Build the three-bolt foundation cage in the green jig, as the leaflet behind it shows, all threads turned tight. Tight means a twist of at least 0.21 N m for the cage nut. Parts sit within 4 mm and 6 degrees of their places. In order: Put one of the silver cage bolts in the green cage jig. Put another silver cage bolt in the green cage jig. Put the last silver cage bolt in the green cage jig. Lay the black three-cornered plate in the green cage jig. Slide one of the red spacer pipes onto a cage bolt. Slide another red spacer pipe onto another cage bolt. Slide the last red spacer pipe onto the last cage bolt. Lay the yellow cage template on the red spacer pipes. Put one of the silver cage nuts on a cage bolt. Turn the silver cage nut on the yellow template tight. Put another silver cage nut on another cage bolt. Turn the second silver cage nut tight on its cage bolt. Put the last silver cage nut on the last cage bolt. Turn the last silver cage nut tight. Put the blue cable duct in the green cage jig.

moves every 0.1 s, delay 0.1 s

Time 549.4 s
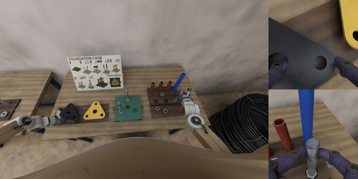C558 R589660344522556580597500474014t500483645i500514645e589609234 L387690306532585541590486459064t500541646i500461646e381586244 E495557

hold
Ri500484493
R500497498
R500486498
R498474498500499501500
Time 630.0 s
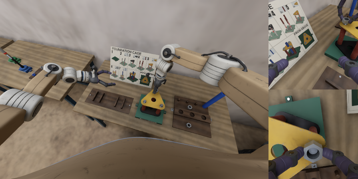C558 R540651343501600500547499588025t500479645i500520647e574564307 L463633354580550532537500407083t500550646i500450646e408579281 E495557

R501499498500492501500t500507498i500490497e498495503
R501499498500482501500t500502499i500496499
R501499498500465500500t500499500i500501500
R501499498500451500500t500497500i500503500
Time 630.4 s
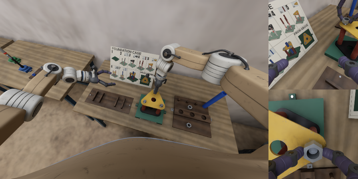C558 R540651343500600500523500597027t500478646i500521647e575562307 L463633354580550532537500407083t500550646i500450646e408579280 E495557

R500499498500443500500t500495500i500505500
R501498498500442500500t500494500i500506500
R501498498500441500500t500495500i500505499
R501498497500441500500t500499500i500503499
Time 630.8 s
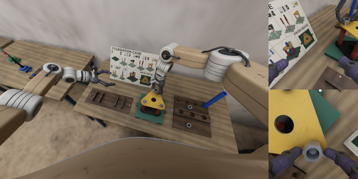C558 R540651343500600500444500583039t500471646i500527647e575559308 L463633354580550532537500407083t500550646i500450646e408579280 E495557

R501498498500441500500i500501500e495488503
R501498498500442500500i500499500
R500498498500442500500
R500499498500442500500
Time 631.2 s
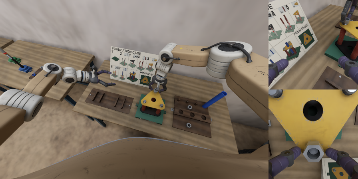C558 R540651343500600500401500514039t500472646i500528646e574554310 L463633354580550532537500407083t500550646i500450646e408579280 E495557

R501499498500441500500
R501498498500442500500e493487502
R501498498501441500500
R501498498501442500500
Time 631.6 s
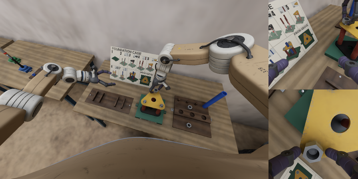C558 R540651343500600500423500436039t500472646i500527646e572549311 L464633354580550532537500407083t500550646i500450646e408579280 E495557

R501498498500441500500
R501498499500442500500e494497500
R501498499500442500500e495500500
R501499498500443500500e496503500
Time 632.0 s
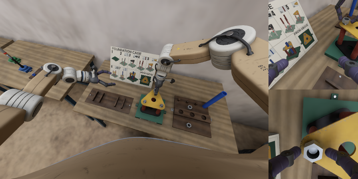C558 R540651343500600500497500400039t500472646i500527646e571547311 L463633354580550532537500407083t500550646i500450646e408579280 E495557

R501499498501441500500e497502501
R501499498501442500500e498502500
R501498498501442500500e499502500
R501498498500441500500e497502500
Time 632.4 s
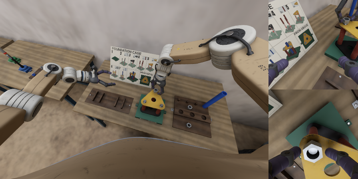C558 R540651343500600500572501430039t500472646i500527646e571547311 L463633354580550532537500407083t500550646i500450646e408579280 E495557

R501499498500441500500e496503500
R501499499500444500500t500504500i500496500
R501499499501456500500e497502500
R500498499501472500500t500504500i500496500
